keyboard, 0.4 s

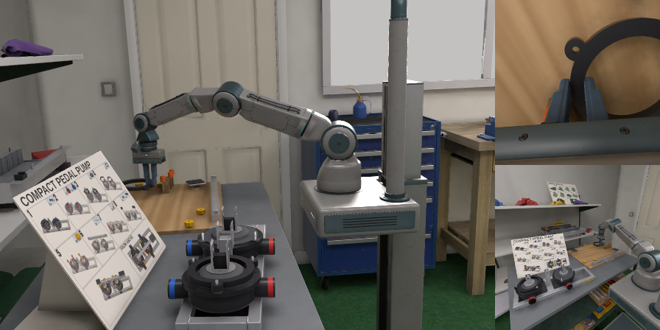R -378 470 1857, 0 100 0, -97 0 24, 15. Base. Camera 1399, -1 22 98, 100 4 0

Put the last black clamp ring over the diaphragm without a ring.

> d27 r77 s45 q1 x15
